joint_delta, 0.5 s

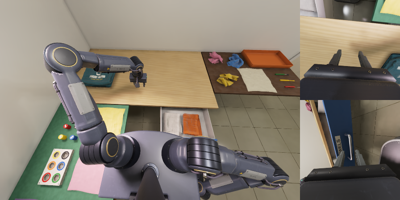R joints 98 88 -30 120 -88 -92 -139, 92 -285 710, 86 0 -52, -52 1 -86, 33. L joints 6 46 30 96 124 -54 -127, 512 104 933, 14 0 -99, -1 100 0, 54. Torso joints 548. Base. Head 3 60. Camera 38 2 1544, 49 3 -87, 5 -100 0

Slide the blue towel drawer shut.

R505514505487498498492500 E501500
